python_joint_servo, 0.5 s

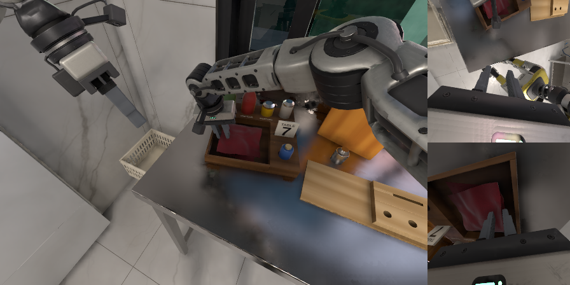R joints 93 -7 -126 54 -79 73 69, 535 -29 39, 10 -27 -96, 19 95 -25, 18. L joints 88 55 -71 113 114 -87 10, 376 143 250, -10 -43 -90, -75 -55 35, 34. Torso joints 472. Base. Head 0 49. Camera 118 0 473, 66 0 -75, 0 -100 0
right.servo_j([1.621, -0.114, -2.194, 0.940, -1.377, 1.282, 1.203])
right.gripper.move(0.018)
left.servo_j([1.528, 0.968, -1.239, 1.973, 1.985, -1.520, 0.169])
left.gripper.move(0.034)
torso.move(0.472)
base.move(0.000, 0.000, 0.000)
head.move(0.001, 0.851)

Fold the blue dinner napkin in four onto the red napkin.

right.servo_j([1.821, 0.007, -2.124, 1.224, -1.346, 1.341, 1.226])
right.gripper.move(0.021)
left.servo_j([1.538, 0.976, -1.228, 1.993, 1.994, -1.542, 0.157])
head.move(0.003, 0.850)
